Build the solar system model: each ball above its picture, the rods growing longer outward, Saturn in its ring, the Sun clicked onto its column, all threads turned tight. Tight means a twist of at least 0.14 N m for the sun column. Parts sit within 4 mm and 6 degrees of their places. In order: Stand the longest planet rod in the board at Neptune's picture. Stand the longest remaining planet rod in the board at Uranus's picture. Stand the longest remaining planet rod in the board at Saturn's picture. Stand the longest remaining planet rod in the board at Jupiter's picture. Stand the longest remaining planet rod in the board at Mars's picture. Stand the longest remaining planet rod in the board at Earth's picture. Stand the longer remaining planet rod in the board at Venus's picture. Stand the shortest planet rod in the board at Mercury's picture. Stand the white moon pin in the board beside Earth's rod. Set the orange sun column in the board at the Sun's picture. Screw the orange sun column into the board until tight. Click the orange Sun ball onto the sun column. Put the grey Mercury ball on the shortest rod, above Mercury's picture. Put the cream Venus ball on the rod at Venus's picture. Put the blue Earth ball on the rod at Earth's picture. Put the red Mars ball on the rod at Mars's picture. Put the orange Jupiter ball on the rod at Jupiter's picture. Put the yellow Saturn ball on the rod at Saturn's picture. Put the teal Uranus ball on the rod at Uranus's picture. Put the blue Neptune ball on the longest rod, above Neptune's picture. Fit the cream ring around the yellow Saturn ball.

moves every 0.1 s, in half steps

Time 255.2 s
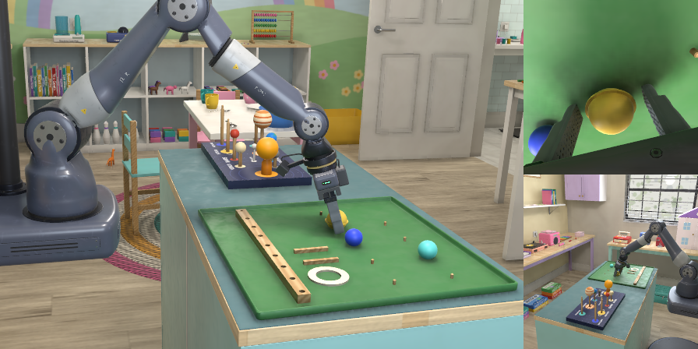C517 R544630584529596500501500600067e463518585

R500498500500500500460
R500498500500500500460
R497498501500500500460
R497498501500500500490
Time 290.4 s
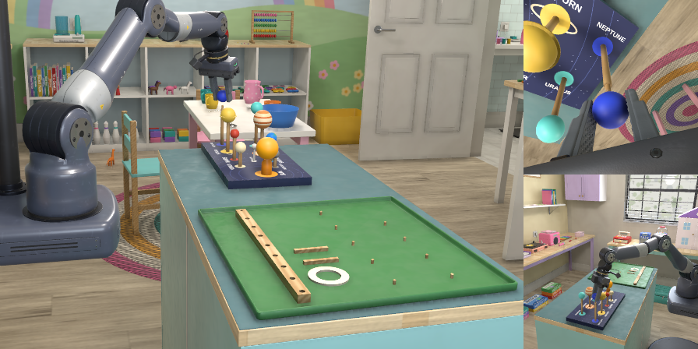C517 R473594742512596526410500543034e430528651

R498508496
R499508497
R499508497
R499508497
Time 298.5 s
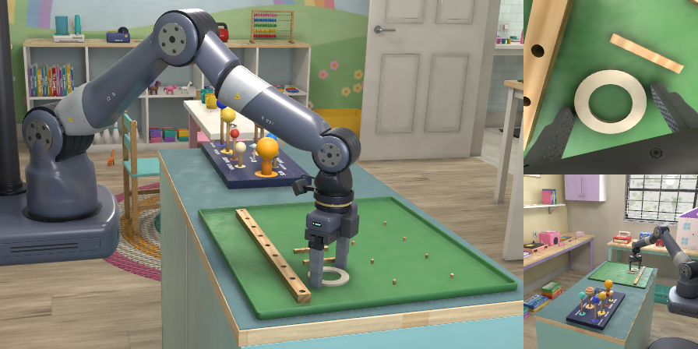C517 R533632525500600501554500584086e467530555

hold
hold
R500498500
hold
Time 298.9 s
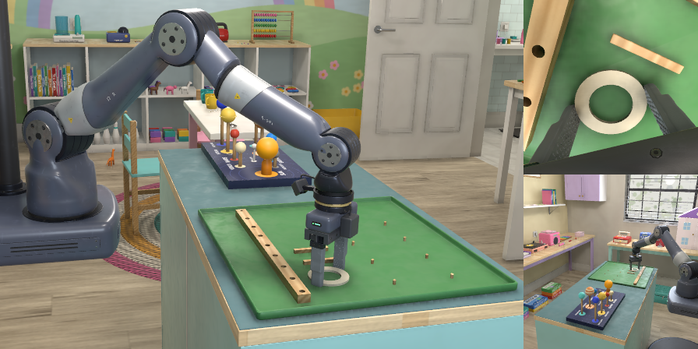C517 R533632525499600501554500584073e467530555

hold
R497500501500500500497
R497500501500500500497
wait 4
R500492500
R500484500
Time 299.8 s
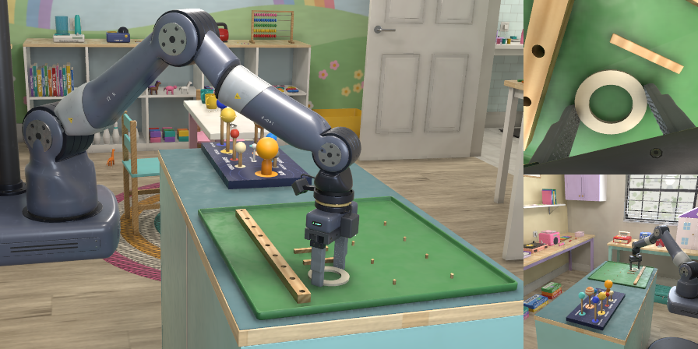C517 R533631525499600501554500584073e467530555

R498474499
R496466502
R491460521
R486460543500498500500
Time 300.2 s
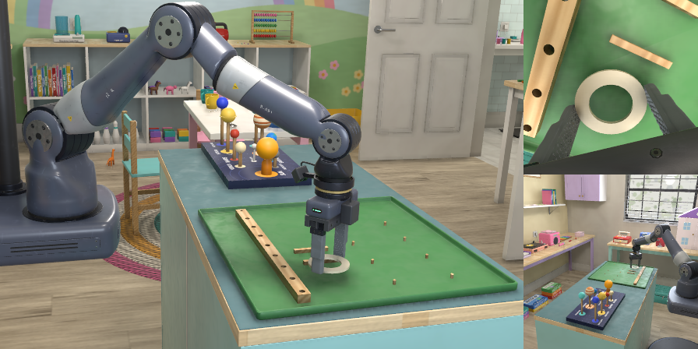C517 R533625527499600501554500584073e465526556

R480464563500494500500
R476470577500490500500
R476478577500480500500
R477482576500470500500
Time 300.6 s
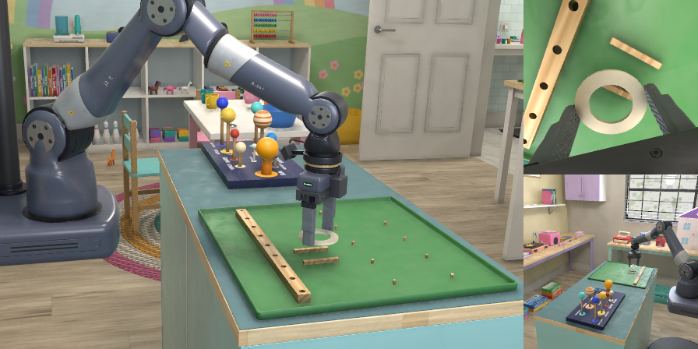C517 R528619542500600500547500589073e459517565

R474482584500468500500
R471482596500472500500
R470482602502476501500
R468482601502476501500
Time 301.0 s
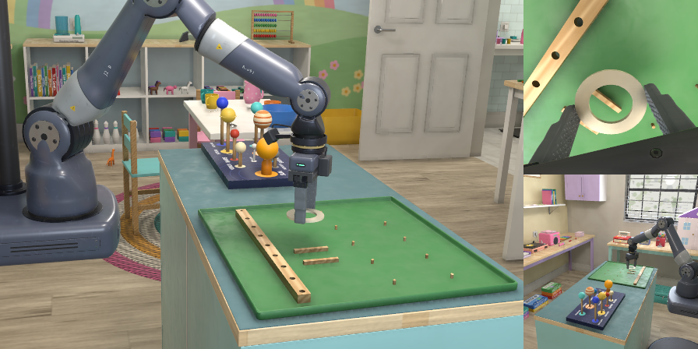C517 R523615562499600500527500596073e454510575

R467480602500476500500
R468480604500476500500
R468482604502476501500
R468482601502476501500
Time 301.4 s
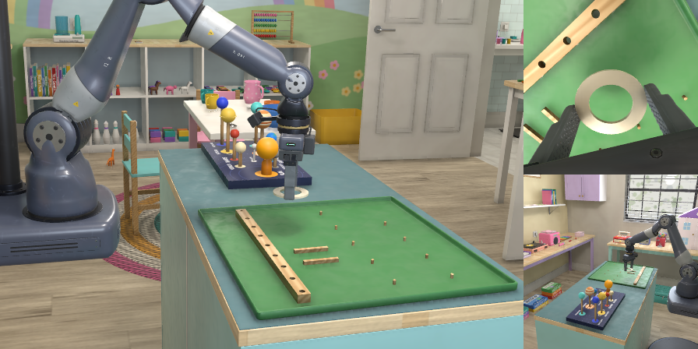C517 R517611584499600500508500600073e447505585

R468482601502476501500
R468482604502476501500
R470482602502476501500
R470480602501476498500
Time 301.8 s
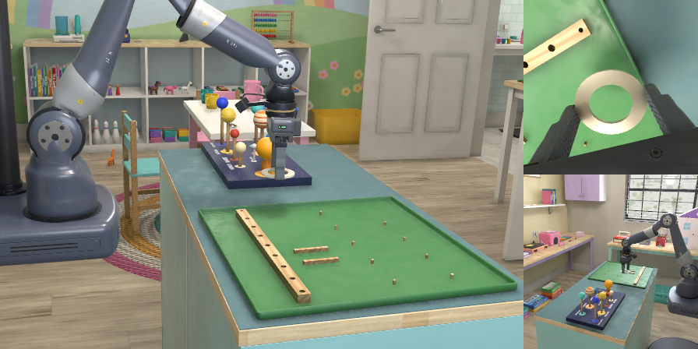C517 R510608607499600500490500599073e442502593

R468480601501476498500
R467482602502476501500
R468482601502476501500
R470482602502476501500
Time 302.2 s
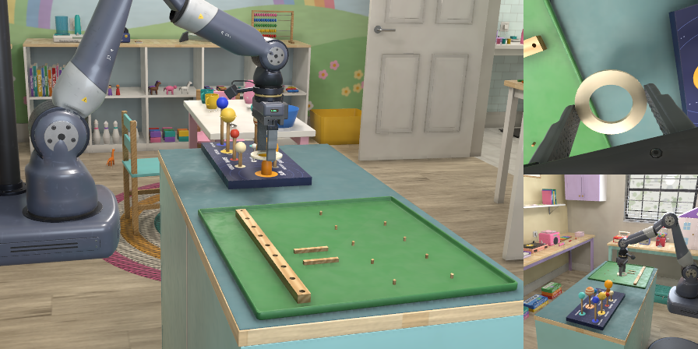C517 R504604629499600500472500596073e437501601

R468482601500476500500
R470482602500476500500
R467480602502476501500
R468482601502476501500
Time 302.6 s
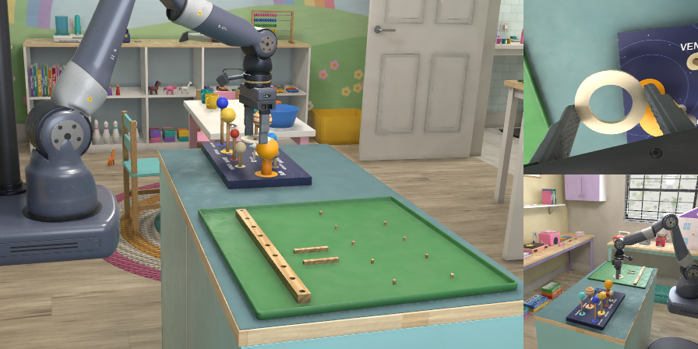C517 R498600652499600499455500589073e435503610

R469482599502476501500
R469482599500476500500
R468480601501476498500
R469482599503476499500
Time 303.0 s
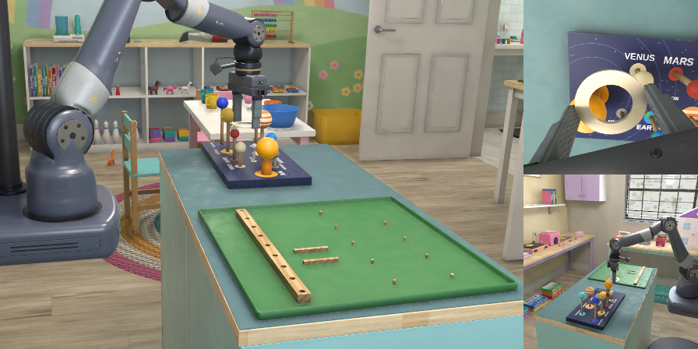C517 R491596674500600499439501579073e435506620

R469482599502476501500
R469482599500476500500
R468482596500472500500
R469484592502470501500
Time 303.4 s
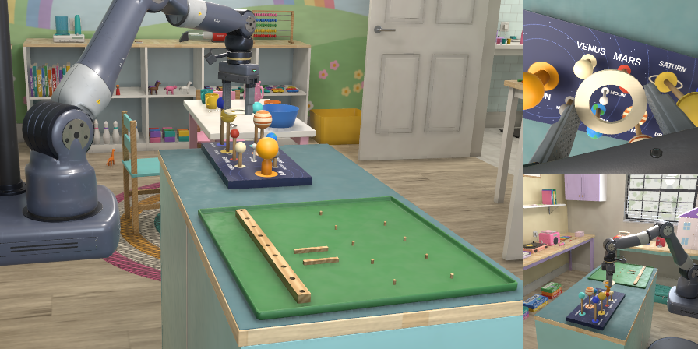C517 R485592696500600499425501566073e435513632

R476486577502470501500
R479490565500472500500
R478496567500482500500
R477502569
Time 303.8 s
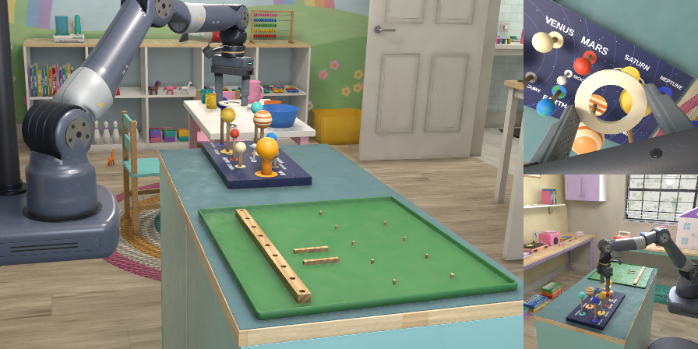C517 R480590713499600499414500551073e435522643

R482510553
R490514530503500499500
R496510509
hold
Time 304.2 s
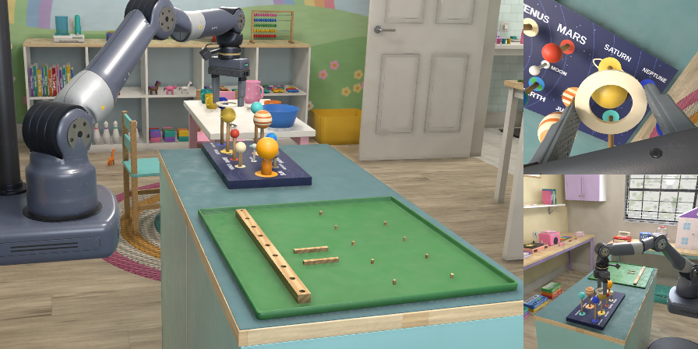C517 R478593721499600499414500550073e435529649

hold
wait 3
R501498496
R502498494
hold
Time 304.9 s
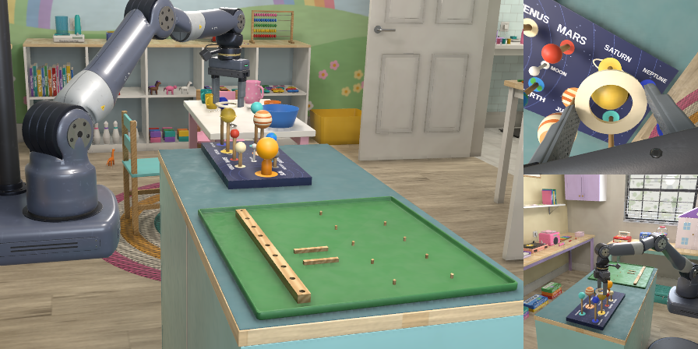C517 R478593721499600499414500550073e435528648

hold
hold
R497500498
R497504498
R498506496
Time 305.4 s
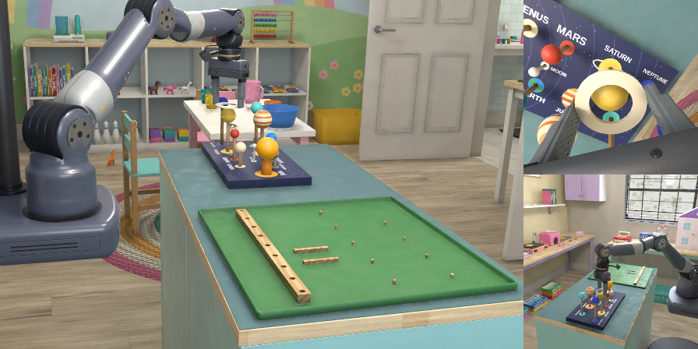C517 R478594721499600499414500550073e435528648

R499508497
R499508497
R499510497
R499508497
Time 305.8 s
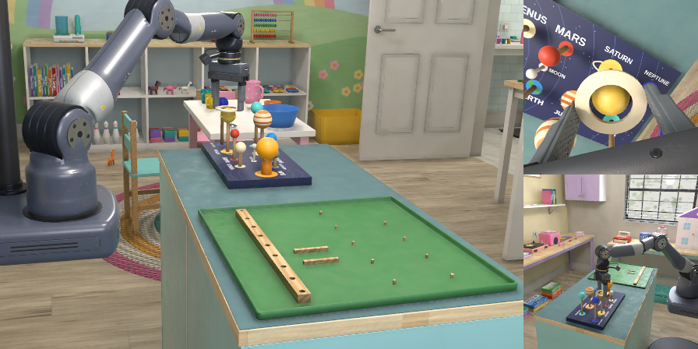C517 R478596720499600499414500550073e435528648

R498508499
R498508499
R499510497
R499508497
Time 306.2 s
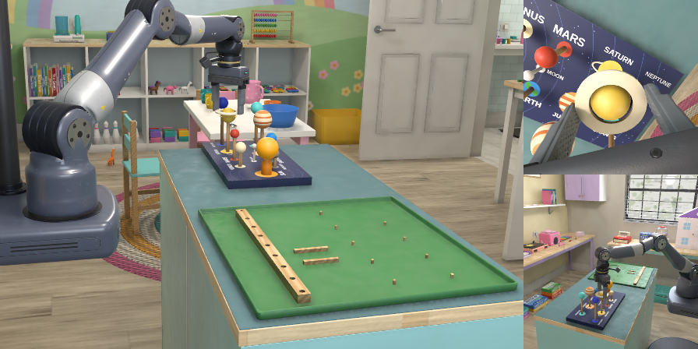C517 R478599721499600499414500550073e435529649

R499506497
R498506499
R499506497
R499504497
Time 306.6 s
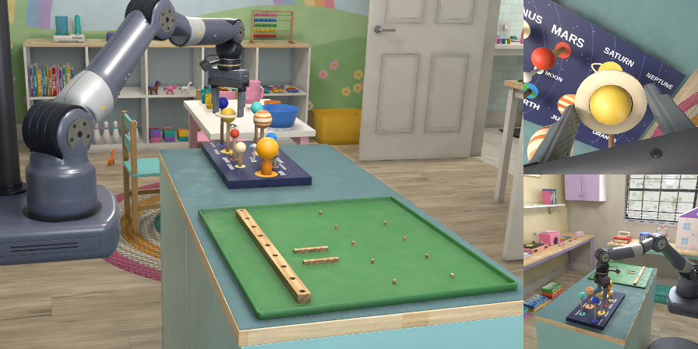C517 R478600720499600499414500550073e436529649

hold
hold
R498498499500500500514
hold
